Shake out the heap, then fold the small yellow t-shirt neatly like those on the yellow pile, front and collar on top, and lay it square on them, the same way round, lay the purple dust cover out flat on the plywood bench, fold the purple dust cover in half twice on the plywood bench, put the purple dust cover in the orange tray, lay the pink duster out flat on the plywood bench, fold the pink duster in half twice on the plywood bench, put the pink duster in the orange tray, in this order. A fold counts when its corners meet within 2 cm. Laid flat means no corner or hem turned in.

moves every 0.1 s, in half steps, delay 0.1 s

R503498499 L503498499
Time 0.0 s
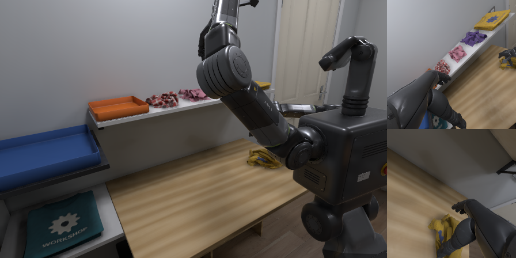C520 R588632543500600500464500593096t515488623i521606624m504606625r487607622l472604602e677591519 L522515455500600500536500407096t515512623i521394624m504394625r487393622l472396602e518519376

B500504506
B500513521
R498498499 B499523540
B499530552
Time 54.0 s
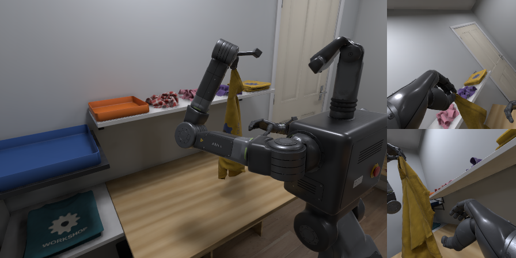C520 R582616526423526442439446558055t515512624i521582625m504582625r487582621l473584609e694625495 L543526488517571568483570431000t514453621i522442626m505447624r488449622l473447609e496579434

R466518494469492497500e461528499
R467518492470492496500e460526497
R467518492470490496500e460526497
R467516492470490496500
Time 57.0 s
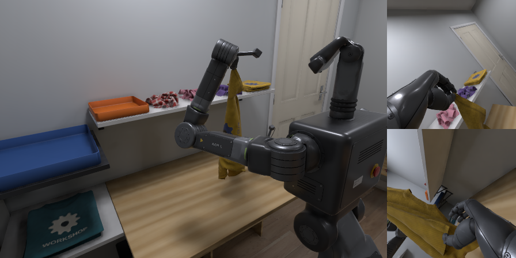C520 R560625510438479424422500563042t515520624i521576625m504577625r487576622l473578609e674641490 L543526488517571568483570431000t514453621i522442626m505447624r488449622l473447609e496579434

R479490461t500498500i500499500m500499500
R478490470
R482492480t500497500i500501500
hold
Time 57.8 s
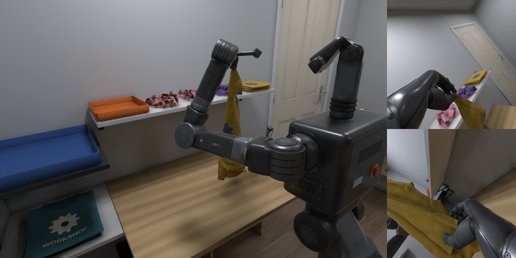C520 R555623503438479424422500563042t515519624i521575625m504576625r487576622l473578609e672642488 L543526488517571568483570431000t514453621i522442626m505447624r488449622l473447609e496579434

Rt500504500i500495500m500495500r500495500l500495500
Rt500503500i500495500m500495500r500495500l500495500
Rt500503500i500495500m500495500r500495500l500495500
Rt500503500i500495500m500495500r500495500l500495500
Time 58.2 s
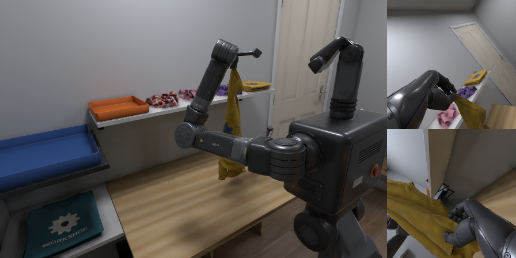C520 R555623503438479424422500563031t515523624i521568625m504569625r487569622l473571609e672642489 L543526488517571568483570431000t514453621i522442626m505447624r488449622l473447609e496579434

Rt500504500i500495500m500495500r500495500l500495500
Rt500504500i500495500m500495500r500495500l500495500
Rt500504500i500495500m500495500r500495500l500495500
Rt500504500i500495500m500495500r500495500l500495500
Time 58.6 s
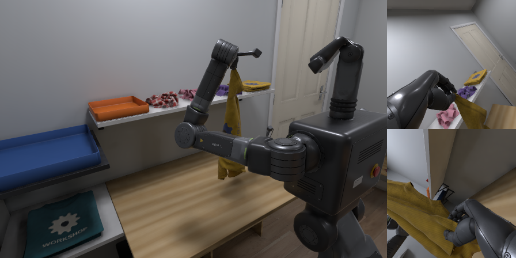C520 R555623503438479424422500563020t515527624i521562625m504562625r487563622l472565609e672642489 L543526488517571568483570431000t514453621i522442626m505447624r488449622l473447609e496579434

Rt500504500i500495500m500495500r500495500l500495500
Rt500504500i500495500m500495500r500495500l500495500
Rt500504500i500495500m500495500r500495500l500495500
Rt500504500i500494500m500495500r500495500l500495500
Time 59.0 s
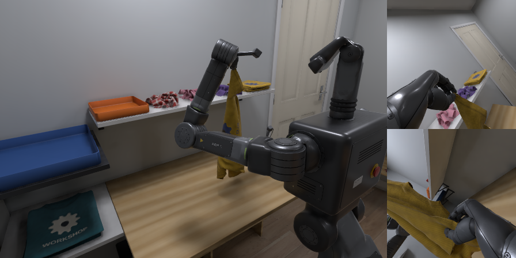C520 R555623503438479424422500563010t515532624i521556626m504556625r487557622l472559609e672642489 L543526488517571568483570431000t514453621i522442626m505447624r488449622l473447609e496579434

Rt500504500i500494500m500495500r500495500l500495500
Rt500505500i500494499m500495500r500495500l500494500
Rt500505500i500495498m500495500r500495500l500494500
Rt500506500m500495500r500496500
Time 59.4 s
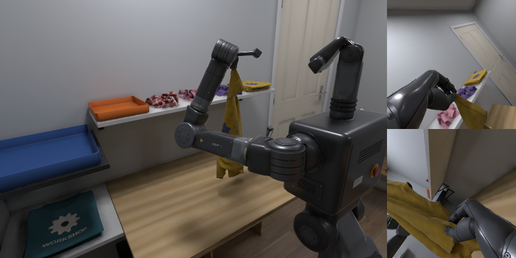C520 R555623503438479424422500563000t515535625i521550626m504551626r487551622l472552609e672642489 L543526488517571568483570431000t514453621i522442626m505447624r488449622l473447609e496579434

Rt500503499i500498499m500499499
Rt500511497i500495498m500497498
Rt501519494i499491497m501494497
Rt502523492i499489496m501493497
hold
